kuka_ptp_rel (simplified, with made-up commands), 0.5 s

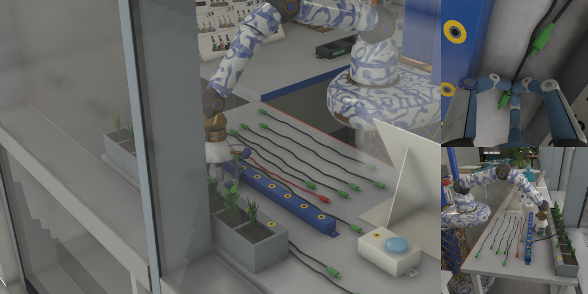R joints 11 64 12 72 -1 44 2, 633 2 -2, 2 17 -99, 99 -13 0, 3, tips 0 -15 131, 2 2 131, -9 7 129. Torso joints 575. Base. Camera 1569 1372 1013, -50 -73 -47, -81 58 -5

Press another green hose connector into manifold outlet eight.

GRIP(0.0)
SET_middle({middle_x 0.5, middle_y -1.0, middle_z 0.1})
